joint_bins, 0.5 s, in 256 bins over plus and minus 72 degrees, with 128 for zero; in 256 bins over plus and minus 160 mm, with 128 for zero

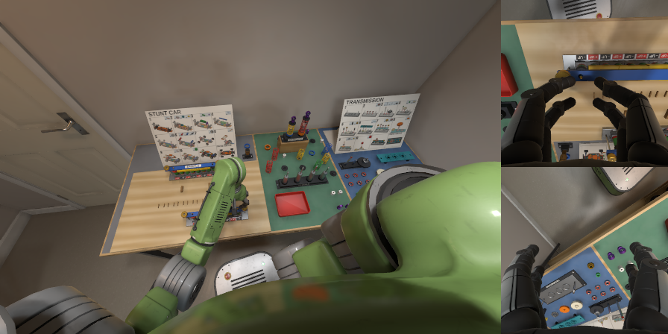R joints 85 -26 77 66 106 164 -26, 112 -566 178, 0 0 -100, 68 73 0, 126, tips 18 -74 147, 18 74 147, -18 74 147, -18 -74 147. L joints -40 -21 60 74 116 151 54, 365 -37 119, 0 1 -100, 22 98 1, 26, tips 18 21 147, 18 -21 147, -18 -21 147, -18 21 147. Torso joints 778. Base. Camera 98 -22 792, 52 -16 -84, -29 -96 0

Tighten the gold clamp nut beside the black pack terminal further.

128 128 128 128 128 128 128 255 128 128 128 128 128 128 128 128 128 128 128 128 122 140 114 131 128 128 161 53 128 128 128 128 128 128 128 128 128 128 128 128 128 128 128 128
